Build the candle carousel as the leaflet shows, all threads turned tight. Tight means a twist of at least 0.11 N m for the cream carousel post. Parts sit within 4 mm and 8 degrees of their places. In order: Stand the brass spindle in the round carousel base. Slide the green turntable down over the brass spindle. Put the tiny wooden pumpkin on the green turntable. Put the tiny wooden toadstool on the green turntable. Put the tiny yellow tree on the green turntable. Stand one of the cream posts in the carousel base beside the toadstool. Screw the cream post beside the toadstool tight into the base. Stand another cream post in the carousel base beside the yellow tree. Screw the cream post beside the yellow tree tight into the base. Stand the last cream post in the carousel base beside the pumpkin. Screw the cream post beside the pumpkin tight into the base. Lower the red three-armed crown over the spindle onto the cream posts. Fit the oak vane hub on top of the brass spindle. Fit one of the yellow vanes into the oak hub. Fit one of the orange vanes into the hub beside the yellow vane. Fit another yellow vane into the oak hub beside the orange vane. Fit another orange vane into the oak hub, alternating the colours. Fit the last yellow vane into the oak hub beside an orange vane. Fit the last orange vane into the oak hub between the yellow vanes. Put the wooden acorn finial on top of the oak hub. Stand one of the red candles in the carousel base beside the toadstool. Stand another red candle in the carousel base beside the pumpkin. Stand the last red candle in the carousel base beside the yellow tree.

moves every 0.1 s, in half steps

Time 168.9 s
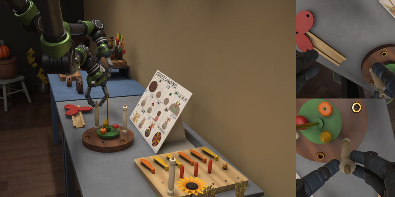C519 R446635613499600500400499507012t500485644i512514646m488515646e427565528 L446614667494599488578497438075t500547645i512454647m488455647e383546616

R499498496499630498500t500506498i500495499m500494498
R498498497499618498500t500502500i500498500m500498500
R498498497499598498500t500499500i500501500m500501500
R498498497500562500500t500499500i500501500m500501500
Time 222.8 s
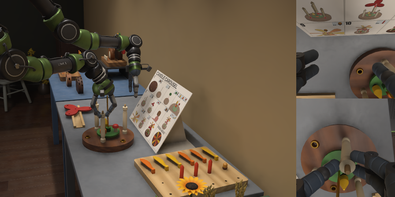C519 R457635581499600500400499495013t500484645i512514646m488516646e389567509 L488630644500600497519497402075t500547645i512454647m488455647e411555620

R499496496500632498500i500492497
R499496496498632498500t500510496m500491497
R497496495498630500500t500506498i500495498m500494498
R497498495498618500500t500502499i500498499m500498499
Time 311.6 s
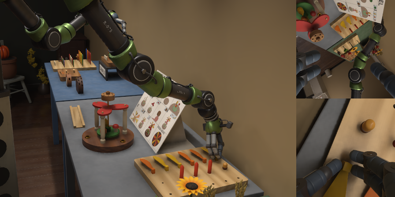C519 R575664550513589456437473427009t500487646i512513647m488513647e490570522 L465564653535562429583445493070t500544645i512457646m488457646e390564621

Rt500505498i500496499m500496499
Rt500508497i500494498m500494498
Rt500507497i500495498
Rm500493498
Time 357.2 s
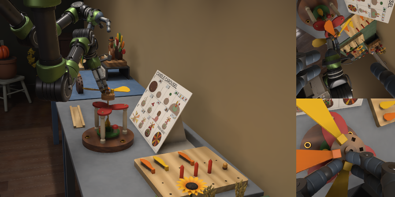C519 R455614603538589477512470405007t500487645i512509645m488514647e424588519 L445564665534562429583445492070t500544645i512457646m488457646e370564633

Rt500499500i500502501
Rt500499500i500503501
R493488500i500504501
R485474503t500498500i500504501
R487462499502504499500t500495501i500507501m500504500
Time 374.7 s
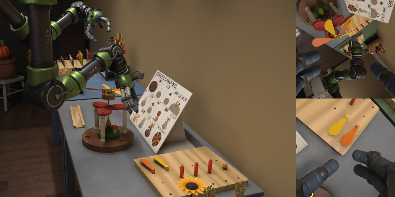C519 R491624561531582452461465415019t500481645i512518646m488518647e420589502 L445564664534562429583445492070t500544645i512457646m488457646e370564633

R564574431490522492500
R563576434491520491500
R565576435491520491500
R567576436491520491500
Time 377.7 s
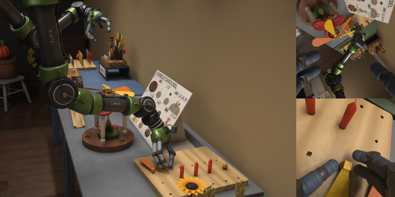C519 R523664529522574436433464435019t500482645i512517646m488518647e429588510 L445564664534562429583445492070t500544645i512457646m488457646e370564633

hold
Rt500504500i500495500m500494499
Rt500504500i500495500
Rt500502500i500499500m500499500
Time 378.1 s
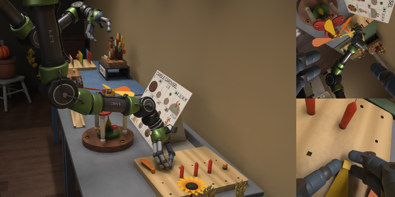C519 R523664529522574436433464435008t500486645i512512647m488511647e429588510 L445564664534562429583445492070t500544645i512457646m488457646e370564633

Rt500502499i500499499m500497499
Rt500505498i500497498m500495498
Rt500506497i500496498m500494497
Ri500496499m500493498
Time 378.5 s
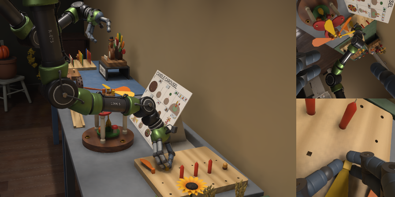C519 R523664529522574436433464435004t500488644i512509645m488511646e429588510 L445564664534562429583445492070t500544645i512457646m488457646e370564633

hold
Rt500504499m500493498
hold
Rm500492497
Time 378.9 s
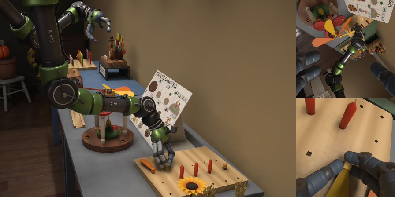C519 R523664529522574436433464435003t500489644i512506645m488511647e429588510 L445564664534562429583445492070t500544645i512457646m488457646e370564633

hold
hold
R499488498
R499478498
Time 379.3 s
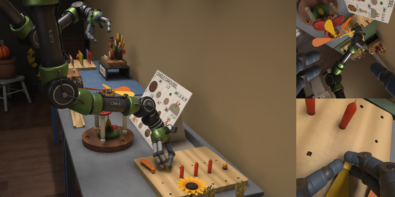C519 R523664529522574436433464435003t500489645i512506645m488511647e429588510 L445564664534562429583445492070t500544645i512457646m488457646e370564633

R497472500
R497470500
R493470507498494501500
R486470515500488503500
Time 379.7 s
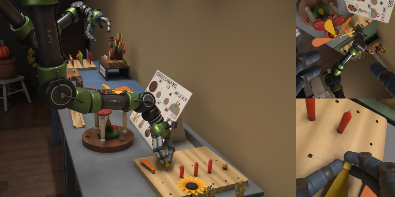C519 R522659530522574437434464434003t500489645i512506645m488511647e428588509 L445564664534562429583445492070t500544645i512457646m488457646e370564633

R473470528499478506500
R463466538499470506500
R454462546499462506500
R449458550499458506500
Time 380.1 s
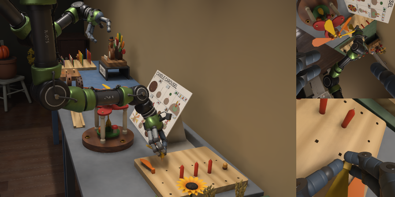C519 R517653536531574441447461424003t500489645i512506645m488511647e422589505 L445564664534562429583445492070t500544645i512457646m488457646e370564633

R449452553499458506500
R450450554499458506500
R447448554499458506500
R447446554499456506500
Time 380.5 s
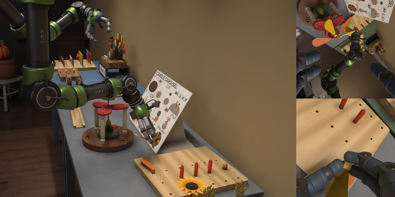C519 R508644546543575450470459414003t500489645i512506645m488511647e416588500 L445564664534562429583445492070t500544645i512457646m488457646e370564633

R446442555501456504500
R445442553501458504500
R443440552501458504500
R443442552501458504500
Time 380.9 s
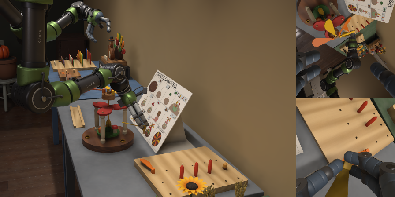C519 R498634557553576463496459409003t500489645i512506645m488511647e413588494 L445564664534562429583445492070t500544645i512457646m488457646e370564633

R446442552501456504500
R445444551501456504500
R445446551501456504500
R445448551501458504500
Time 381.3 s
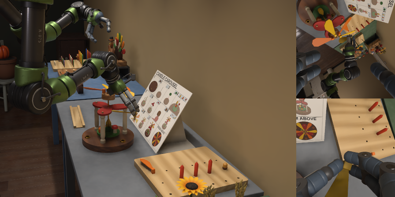C519 R489624567559578479522459411003t500489645i512506645m488511647e413587491 L445564664534562429583445492070t500544645i512457646m488457646e370564633

R445452551501458504500
R445454551501458504500
R445456551501456504500
R445460551501456504500
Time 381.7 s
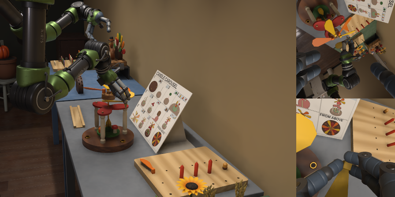C519 R479616577561579495546460420003t500489645i512506645m488511647e415588491 L445564664534562429583445492070t500544645i512457646m488457646e370564633

R446464548501456504500
R446466548500458503500
R446470548501458502500
R446472548502458503500
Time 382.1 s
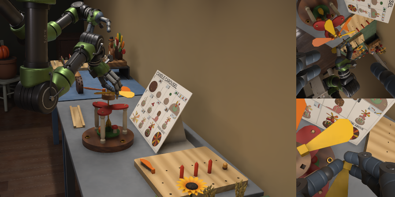C519 R469609586559580511566461436003t500489645i512506645m488511647e417588493 L445564664534562429583445492070t500544645i512457646m488457646e370564633

R444476546502456503500
R446480545502456503500
R450490540502460503500
R456496535502468503500
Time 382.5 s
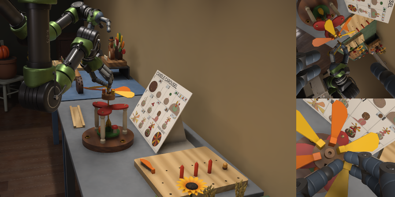C519 R459606595552581527581463455003t500489645i512506645m488511647e419588497 L445564664534562429583445492070t500544645i512457646m488457646e370564633

R472502522501480502500
hold
R497500500
hold
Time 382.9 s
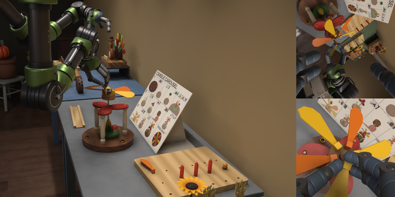C519 R455606598549581532585463462003t500489645i512506645m488511647e419588498 L445564665534562429583445492070t500544645i512457646m488457646e370564633

R499498496501500502500
hold
Ri500499500m500491497
hold
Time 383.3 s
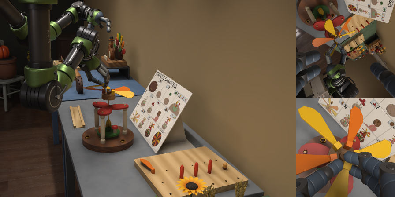C519 R455606598549581533585464462003t500489645i512506645m488511647e419588497 L445564664534562429583445492070t500544645i512457646m488457646e370564633

R500504497
R500508497500498503500
R500512497
R500512497
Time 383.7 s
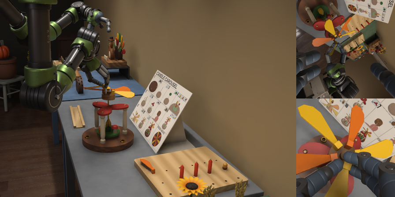C519 R456607598547582533586465463002t500488645i512506645m488510647e419588497 L445564664534562429583445492070t500544645i512457646m488457646e370564633

R499514496
R498514497
R498514497
R499512498
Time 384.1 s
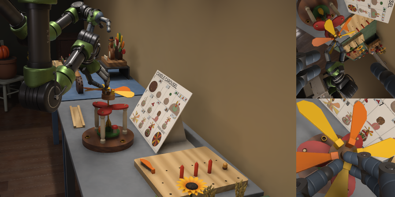C519 R456610598547582533586465463002t500488645i512506645m488510647e419588496 L445564664534562429583445492070t500544645i512457646m488457646e370564633

R498512497
R498512497
R498512497
R499512498
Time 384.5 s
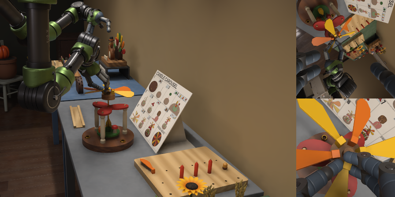C519 R455613598547582533586465463002t500488645i512506645m488510647e418588495 L445564664534562429583445492070t500544645i512457646m488457646e370564633

hold
hold
hold
R498500501500514500500
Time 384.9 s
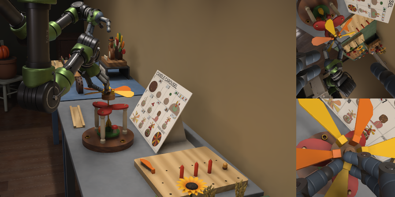C519 R455614598547582533586465463002t500488645i512506645m488510647e418588495 L445564664534562429583445492070t500544645i512457646m488457646e370564633

R498500504500530500500
R496500508502540499500
R496498508502542499500
R496500508500542500500
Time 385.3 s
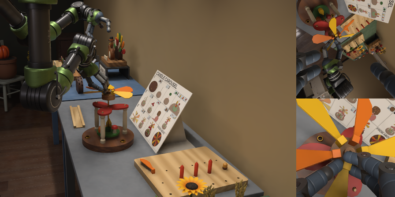C519 R455614599553582522576465446002t500488645i512506645m488510647e420588497 L445564664534562429583445492070t500544645i512457646m488457646e370564633

R499500508500544500500
R499500508500544500500
R500498507500542500500
R500498507500542500500
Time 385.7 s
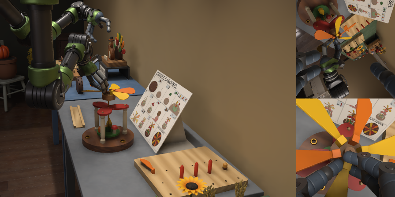C519 R455614600557582507559465427002t500488645i512505645m488510647e421589502 L445564665534562429583445492070t500544645i512457646m488457646e370564633

R500500507502542499500
R501500509502542499500
R503500508500542500500m500491496
R503498508500544500500
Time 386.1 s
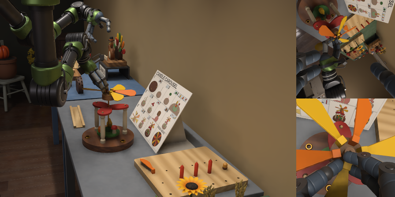C519 R455614602557582492538465414002t500488645i512505645m488510647e422589509 L445564664534562429583445492070t500544645i512457646m488457646e370564633

R502500506500544500500
R502500506500542497500
R502498506501540494500
R500498503501528494500
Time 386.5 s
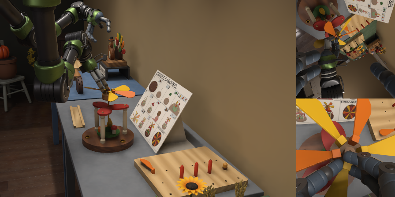C519 R455614603554581476513464408002t500488645i512505645m488510647e422588517 L445564665534562429583445492070t500544645i512457646m488457646e370564633

hold
hold
hold
hold
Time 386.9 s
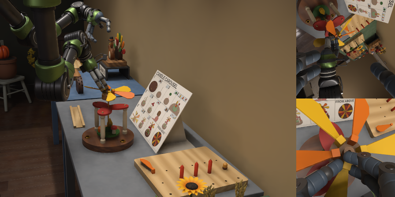C519 R455614603554580473507464407002t500488645i512505645m488510647e422588519 L445564665534562429583445492070t500544645i512457646m488457646e370564633

hold
hold
R500500497
hold
R501500494
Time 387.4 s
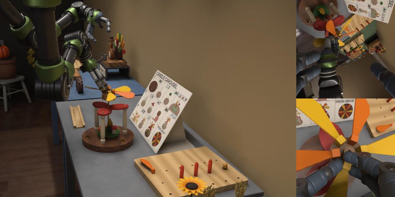C519 R455614603554580473507464407002t500488645i512505645m488510647e422588519 L445564665534561429583445492070t500544645i512457646m488457646e370564633

hold
hold
hold
Rt500503499m500493497
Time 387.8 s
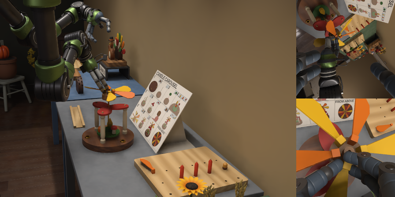C519 R455614603554580474507464407002t500488645i512505645m488510647e422588518 L445564665534562429583445492070t500544645i512457646m488457646e370564633

Rt500501500m500498499
Rt500499500i500501500m500501500
Rt500498500i500503500m500502500
Rm500502500
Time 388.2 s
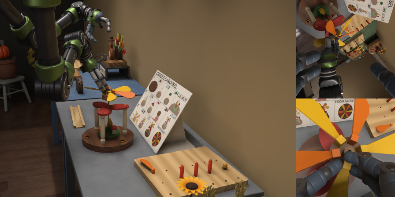C519 R455614603554580473507464407006t500486645i512507645m488512647e422588518 L445564665534562429583445492070t500544645i512457646m488457646e370564633

hold
R499498498t500499500
R491484501
R483470504t500496500i500506501m500504500
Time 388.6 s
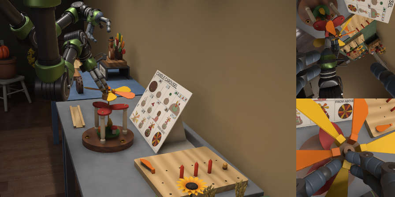C519 R455612603554580473507464407008t500485645i512508645m488513647e422588519 L445564665534562429583445492070t500544645i512457646m488457646e370564633

R492460499500504500500i500508501m500505500
R509460489500508500500i500508502
R540466470499514498500t500498500
R567474453499520498500i500503501
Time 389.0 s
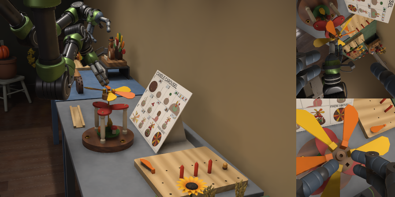C519 R458606601552580470502464407018t500482645i512516647m488518647e423587521 L445564665534561429583445492070t500544645i512457646m488457646e370564633

R585486436499524498500
R592498426500526500500
R589510418500526500500i500501500
R585520416500526500500
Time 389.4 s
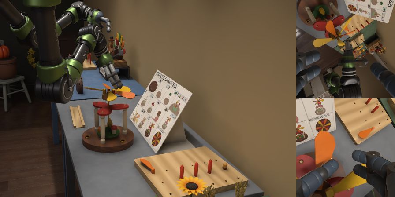C519 R474606588546580462487464408019t500481645i512518647m488518647e424588516 L445564665534562429583445492070t500544645i512457646m488457646e370564633

R577534415498526501500
R570544415500524503500
R563556415501524504500
R558564416502524503500
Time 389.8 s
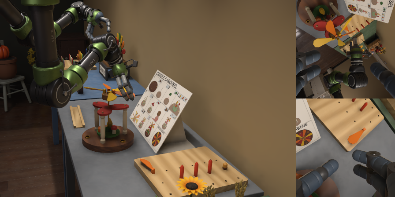C519 R486614572538581456474463411019t500481645i512518647m488518647e423589509 L445564664534561429583445492070t500544645i512457646m488457646e370564633

R554570416502524503500
R549574417504524502500
R543576419504524502500
R540578418506524501500
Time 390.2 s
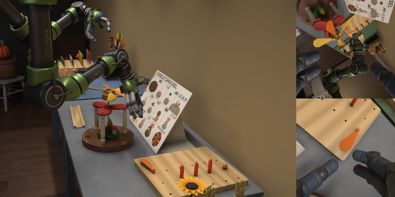C519 R495628558529583452461465415019t500481645i512518647m488518647e420589502 L445564664534562429583445492070t500544645i512457646m488457646e370564633

R538580418506524501500
R536578416504524499500
R535578414504524499500
R535576414505524497500
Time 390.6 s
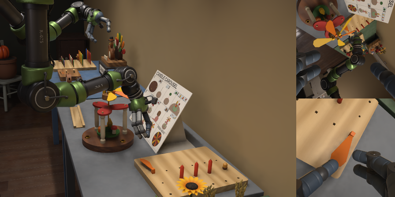C519 R502643543521585451448467421020t500481645i512518647m488518647e416588500 L445564664534562429583445492070t500544645i512457646m488457646e370564633

R534576415505524497500
R530572418504522495500
R527566427502518496500
R523558442500512497500
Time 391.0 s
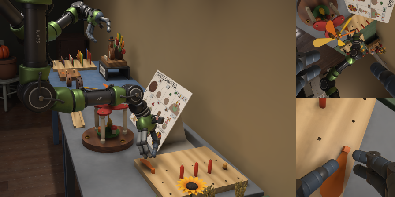C519 R507656529516585450438470428020t500481645i512518647m488518647e414588500 L445564664534562429583445492070t500544645i512457646m488457646e370564633

R515538465
hold
R499502496
hold
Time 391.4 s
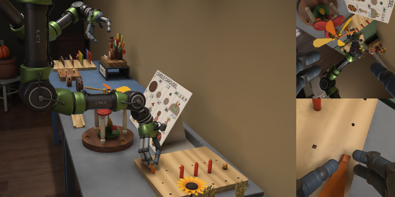C519 R509659526515585450436470429020t500481645i512518647m488518647e415588501 L445564664534562429583445492070t500544645i512457646m488457646e370564633

hold
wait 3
R498498501
hold
hold
